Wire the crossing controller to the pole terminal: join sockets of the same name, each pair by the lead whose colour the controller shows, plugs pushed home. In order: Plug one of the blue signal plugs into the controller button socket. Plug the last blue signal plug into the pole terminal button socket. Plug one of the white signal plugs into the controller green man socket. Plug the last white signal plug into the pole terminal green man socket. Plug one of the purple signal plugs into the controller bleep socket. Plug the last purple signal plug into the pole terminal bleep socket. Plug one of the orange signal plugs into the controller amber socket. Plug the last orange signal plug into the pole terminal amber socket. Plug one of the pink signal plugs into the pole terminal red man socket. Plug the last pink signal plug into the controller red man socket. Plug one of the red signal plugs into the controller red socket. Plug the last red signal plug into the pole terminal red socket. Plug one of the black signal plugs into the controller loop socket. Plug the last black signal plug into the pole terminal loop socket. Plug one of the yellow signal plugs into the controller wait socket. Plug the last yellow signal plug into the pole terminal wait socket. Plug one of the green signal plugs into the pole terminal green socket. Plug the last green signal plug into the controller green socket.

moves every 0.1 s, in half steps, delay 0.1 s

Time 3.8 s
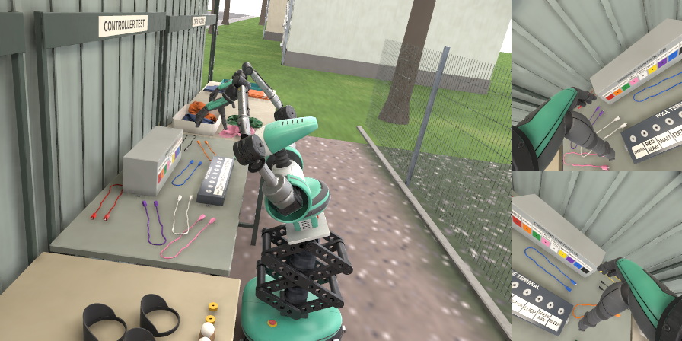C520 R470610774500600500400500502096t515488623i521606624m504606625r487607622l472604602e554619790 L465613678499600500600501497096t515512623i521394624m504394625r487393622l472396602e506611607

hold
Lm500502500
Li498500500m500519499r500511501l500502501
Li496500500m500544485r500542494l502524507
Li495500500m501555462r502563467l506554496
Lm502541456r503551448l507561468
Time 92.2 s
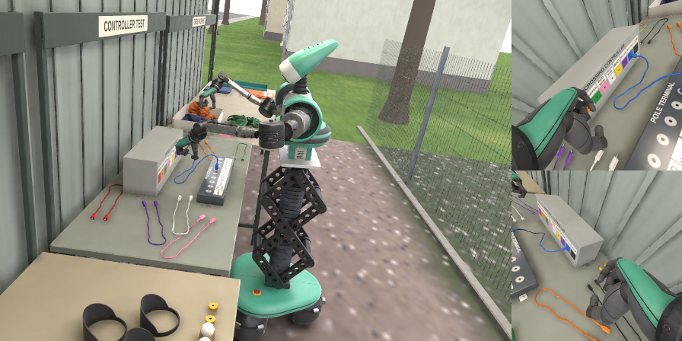C520 R446636837514595474412500452014t518526607i517567607m506543574r490540566l478540559e534624850 L441657682511597521585502447017t517476606i517431608m507456574r490460566l479461560e524595612

L494578412
L496594432
L499604452
L499604474e480526513
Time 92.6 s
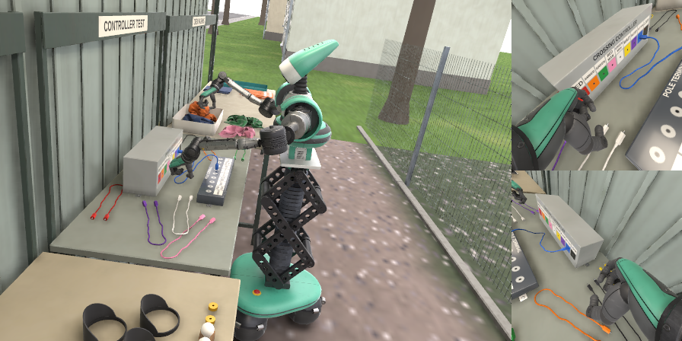C520 R446635837514595474412500452014t518526607i517567607m506543574r490540566l478540559e534624850 L440674665515596524586499449017t517476606i517431608m507456574r490460566l479461560e527600610

L500596488
L500570496
L502544500
L500518500500500502500
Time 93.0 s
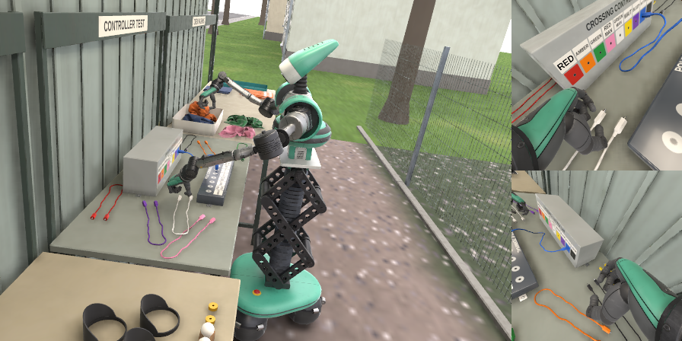C520 R445636837514595474412500452014t518526607i517567607m506543574r490540566l478540559e534624850 L440692663515596524586499449017t517476606i517431608m507456574r490460566l479461560e523606613

hold
hold
hold
L496504504500494500500t500499500i500501500
L492510508500490502500t500495498i500505498m500500498r500500498l500500499
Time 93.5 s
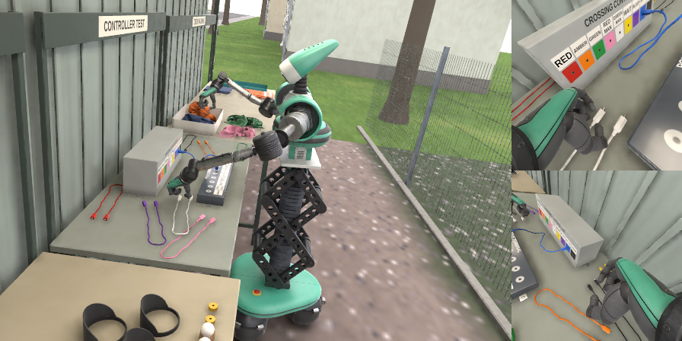C520 R446636837514595474412500452014t518526607i517567607m506543574r490540566l478540559e534624850 L440693663514596524586500449017t517476606i517431608m507456574r490460566l479461560e523607614

L488518512500484502500t500498499i500502499m499500500r499500500l501500500
L486522510500482502500t501494498i501505498m500500498r500500498l500499498
L490524508500486502500t500501501i500499501m500500501r500500501l500500501
L496524504l500500501
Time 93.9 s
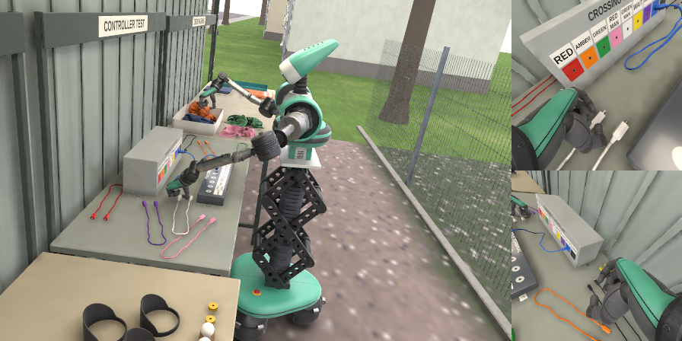C520 R446636837514595474412500452014t518526607i517567607m506543574r490540566l478540559e534624850 L437697665510596526591501459010t517471605i518435606m506456573r490460565l479461558e520608615

L498520500
L500514498500498500500t500499501i500502501
L500510500t500496500i500505500
hold
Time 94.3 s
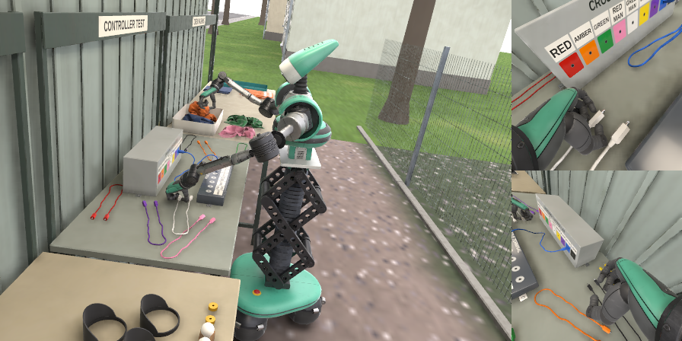C520 R446635837514595474412500452014t518526607i517567607m506543574r490540566l478540559e534624850 L437700665510596526592501461013t518473606i518433607m506456574r490460566l479461560e520610616

Lt500496500i501505500
L502508500t500497501i501504501
Lt499502501i500500501
Lt500492497i501508496m500500499r500500498l500500498
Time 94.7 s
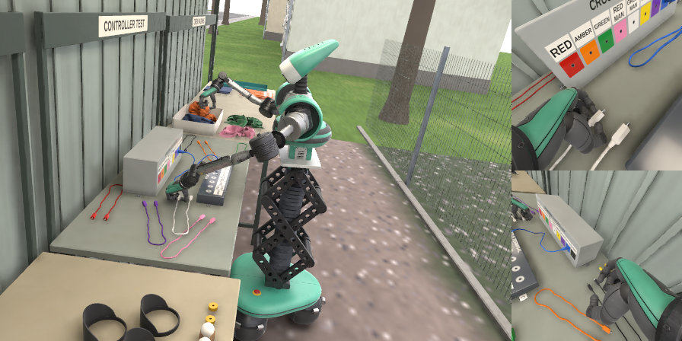C520 R446636837514595474412500452014t518526607i517567607m506543574r490540566l478540559e534624850 L436700665509596526592502461007t518470606i518438608m506456574r490460566l479461560e520610616

Lt501483491i503516489m500500497r500500497l501500497
Lt503476487i505521485
Li504518488m500500497r500500497l501499497
Lt503477488i504519489m500500497r500500497
